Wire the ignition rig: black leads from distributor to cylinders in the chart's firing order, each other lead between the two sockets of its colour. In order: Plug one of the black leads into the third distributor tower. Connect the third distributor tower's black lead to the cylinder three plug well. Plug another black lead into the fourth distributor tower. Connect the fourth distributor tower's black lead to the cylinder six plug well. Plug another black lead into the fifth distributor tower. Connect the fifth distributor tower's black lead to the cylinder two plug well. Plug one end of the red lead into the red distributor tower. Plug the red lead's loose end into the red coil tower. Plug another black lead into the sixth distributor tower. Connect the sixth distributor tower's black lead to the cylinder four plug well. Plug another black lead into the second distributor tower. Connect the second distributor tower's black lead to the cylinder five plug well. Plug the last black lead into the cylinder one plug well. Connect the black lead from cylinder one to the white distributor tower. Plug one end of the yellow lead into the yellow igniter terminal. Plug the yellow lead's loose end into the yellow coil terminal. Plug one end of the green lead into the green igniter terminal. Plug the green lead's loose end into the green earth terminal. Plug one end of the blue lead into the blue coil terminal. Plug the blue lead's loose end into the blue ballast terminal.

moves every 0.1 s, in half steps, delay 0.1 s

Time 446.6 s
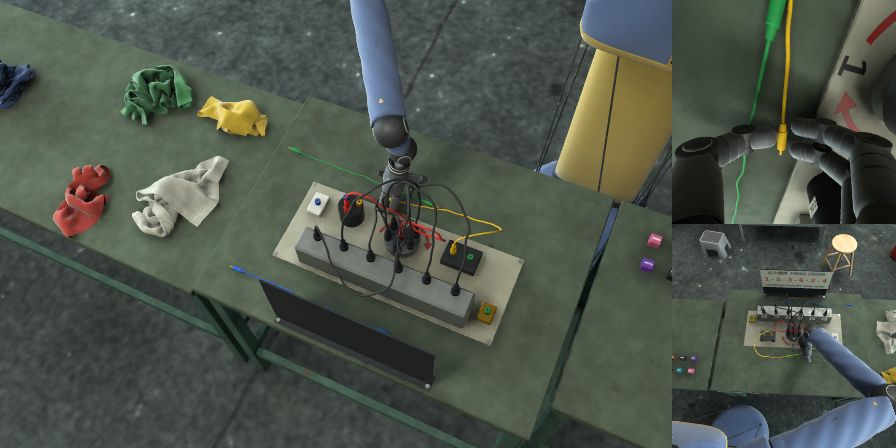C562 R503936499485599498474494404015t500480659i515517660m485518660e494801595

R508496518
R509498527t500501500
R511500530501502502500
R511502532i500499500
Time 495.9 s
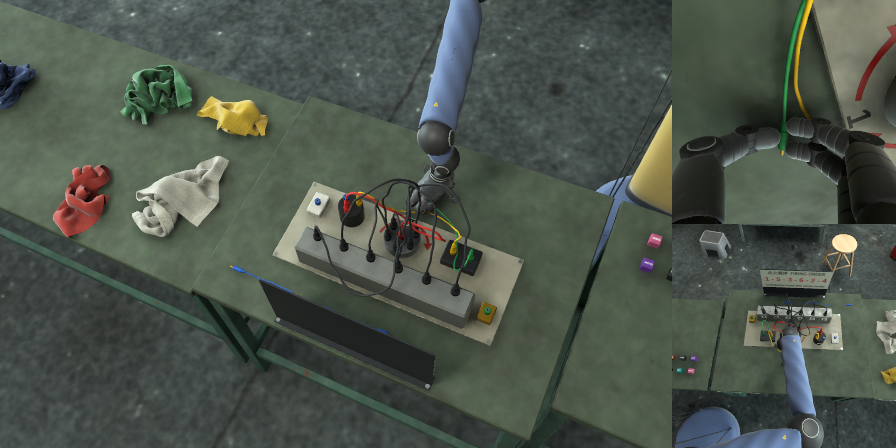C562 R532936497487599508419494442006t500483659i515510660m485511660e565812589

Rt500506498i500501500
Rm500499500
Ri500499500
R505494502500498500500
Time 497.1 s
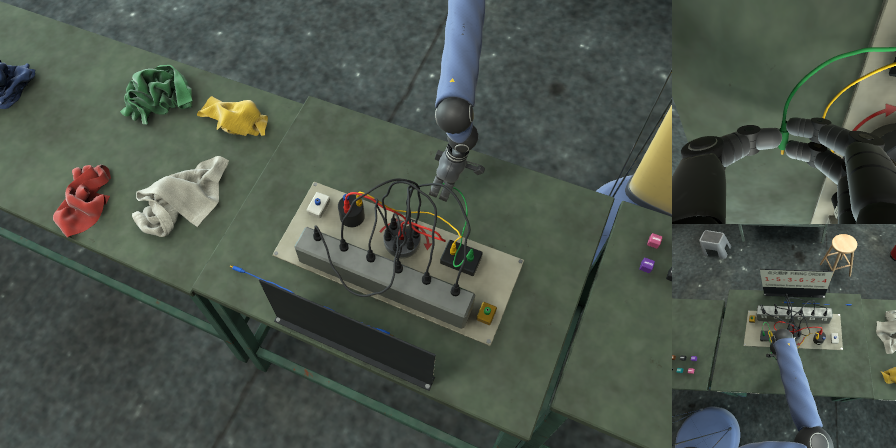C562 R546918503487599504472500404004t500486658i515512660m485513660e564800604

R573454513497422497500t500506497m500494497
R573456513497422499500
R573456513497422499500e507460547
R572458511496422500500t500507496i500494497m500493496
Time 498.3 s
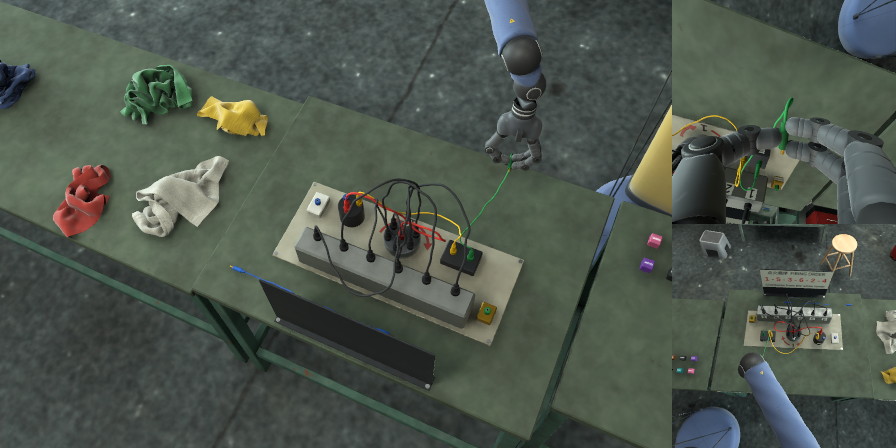C562 R588893498493597475600506495003t500486659i515511660m485513660e567788619

R526480402494430516500e483528435
R513484388494436518500e482536421
R507490382496442521500e483544409
R500494383496446528500e486542406
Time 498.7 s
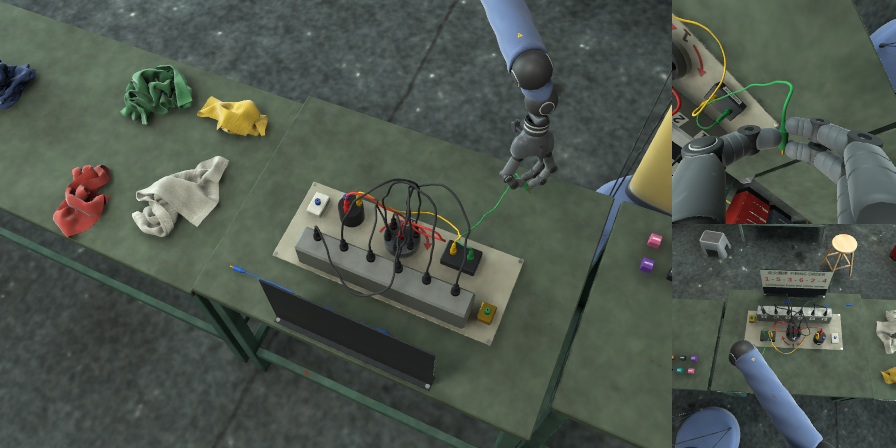C562 R592890475495595468587519545003t500486659i515511660m485513660e563796601

R498500388496446536500e492538404
R498504397497450545500
R497510410498454551500
R494512424499460555500
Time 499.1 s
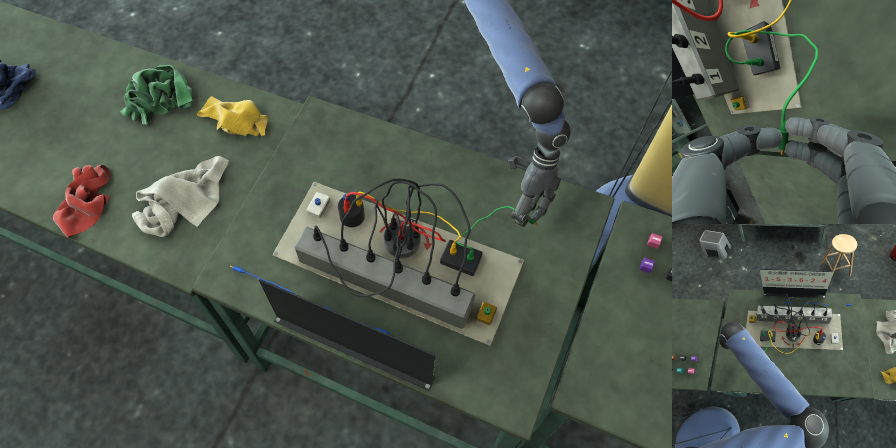C562 R591891450483591463554541574003t500486659i515511660m485513660e562805578

R493514438503464558500
R494516446505470557500
R494520455505474559500
R494522461508478560500
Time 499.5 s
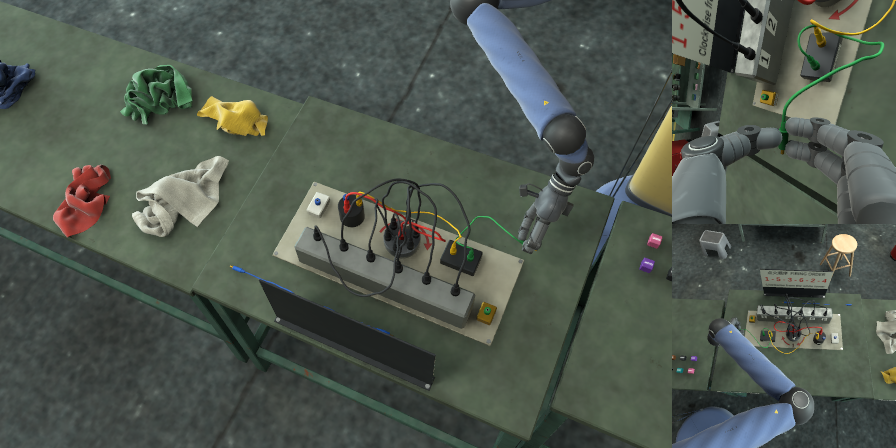C562 R588894436458580457513552585003t500486659i515511660m485513660e564813563

R494522466508482560500
R495520467510484559500
R493522473511486556500
R492522475512490554500
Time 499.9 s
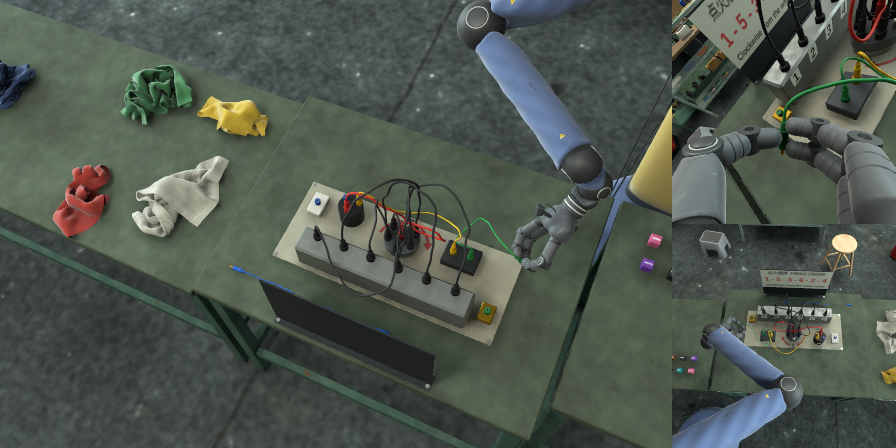C562 R585899427434559454478543588003t500486659i515511660m485513660e566814547

R486520473514492555500
R486522467517492556500
R480524463518494558500e540502383
R475528461518496558500e548520393
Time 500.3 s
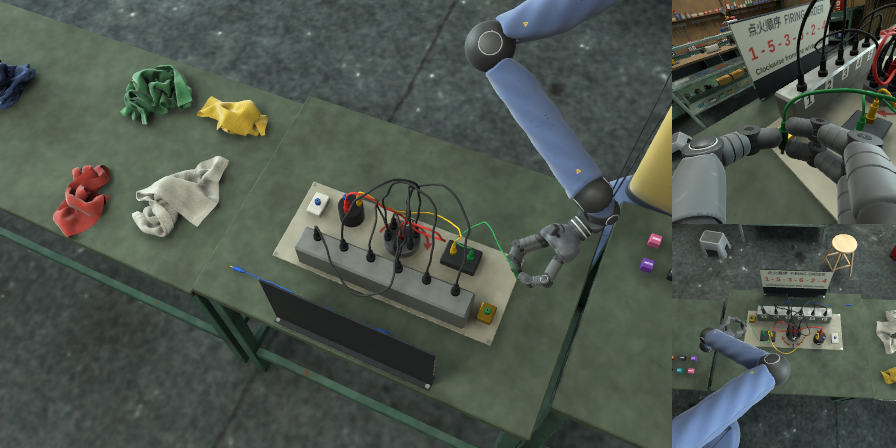C562 R581904420417533455459519589003t500486659i515511660m485513660e572812523

R462532462515500546500e547518406
R451532462511502530500e541504417
R450524469505500517500e533486429
R458518479
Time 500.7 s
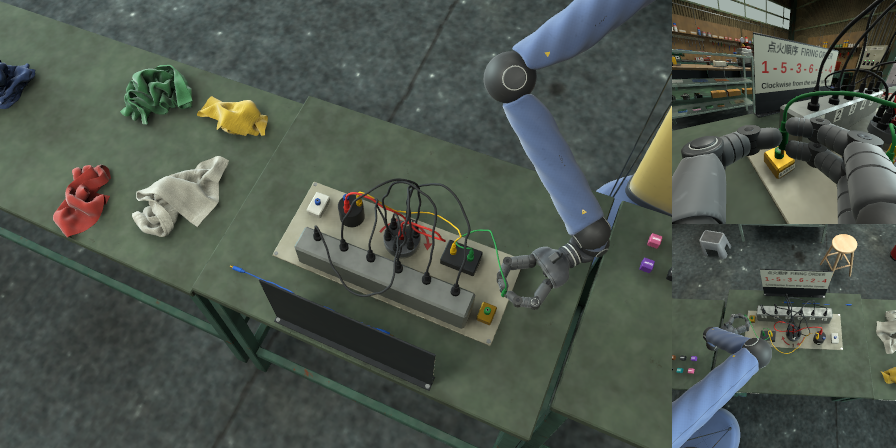C562 R571911411411511456456497590003t500486659i515511660m485513660e581813505

R474508489
hold
R502498504
hold
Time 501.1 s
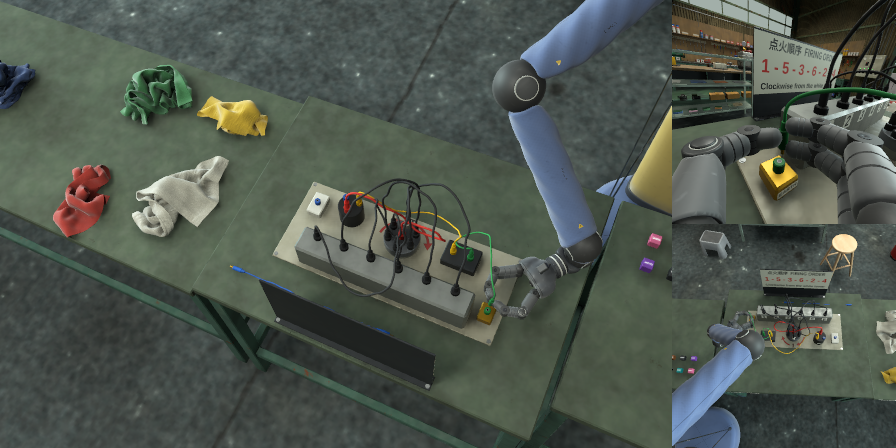C562 R566913409411510456455496589003t500486659i515511660m485513660e582811502

R503498501
hold
R504498500
R504502500
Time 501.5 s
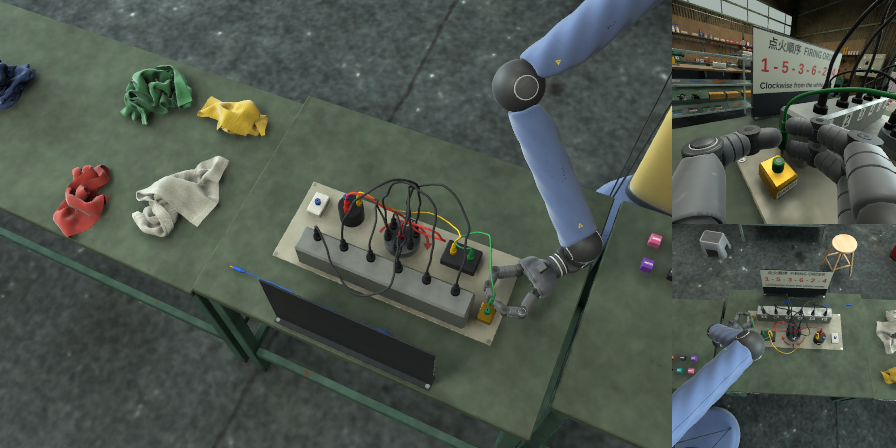C562 R566913409411511456455496589003t500486659i515511660m485513660e582811502

R504506498
R506506498501502497500
R506506498
R506506499501500497500
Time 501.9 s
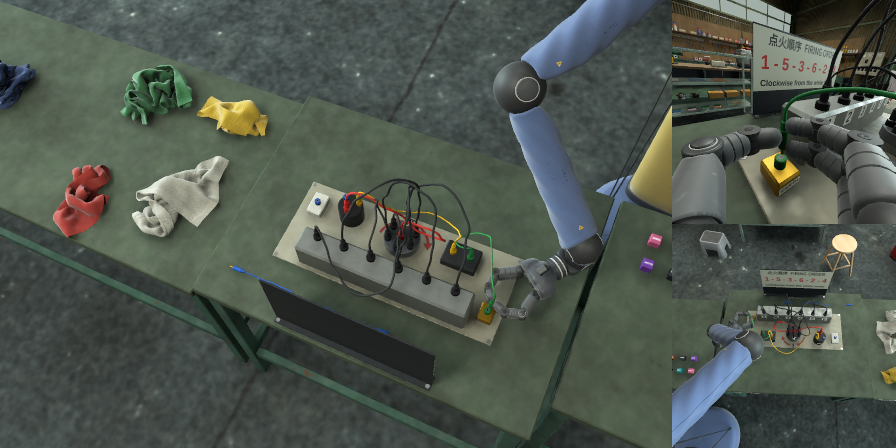C562 R566915408411512457456496590003t500486659i515511660m485513660e583812501

R506504498
R502502499
R499502498
R499500498
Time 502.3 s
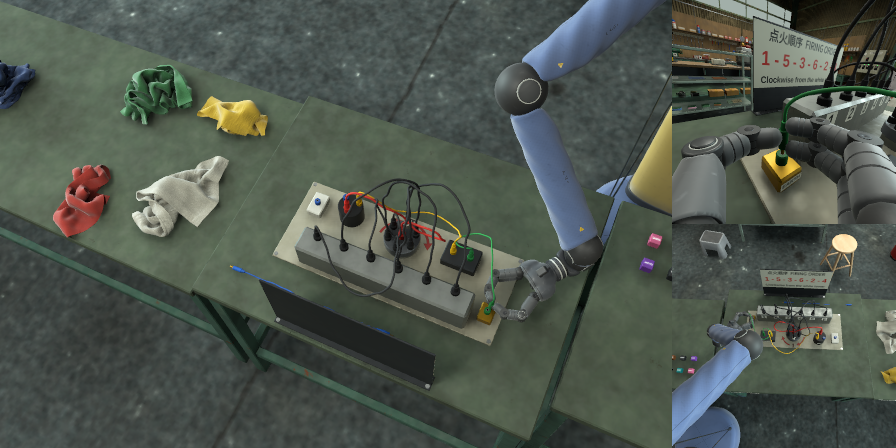C562 R566917408411513457456496590003t500486659i515511660m485513660e583812500

R499500498
R498502501
R500502500
R499500498
